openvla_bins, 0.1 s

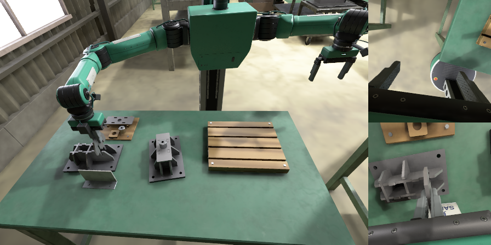R -341 67 741, 6 73 68, 100 -3 -5, 6. L 588 -189 776, 6 72 69, -100 6 2, 110. Base. Camera 1476, -6 -73 -68

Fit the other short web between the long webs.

128 130 129 128 128 128 1 128 128 128 128 128 128 255 128 128 128
